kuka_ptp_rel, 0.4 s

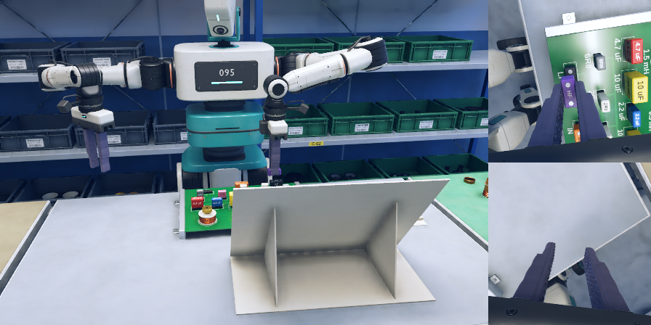R joints 80 88 -69 124 -84 99 80, 330 -390 958, 0 0 -100, -69 -73 0, 40. L joints 111 37 -110 129 -81 75 -2, 324 126 910, -1 1 -100, 100 0 -1, 17. Torso joints 339. Base. Camera 1439 -119 1423, -91 12 -40, 14 99 0

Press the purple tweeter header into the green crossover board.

R: PTP_REL {A1 -0.06, A2 0.02, A3 -0.06, A4 0.02, A5 -0.07, A6 -0.10, A7 -0.01}
L: PTP_REL {A1 -2.87, A2 -19.05, A3 4.40, A4 -11.40, A5 2.25, A6 -0.47, A7 7.88}
L: GRIP(0.0)
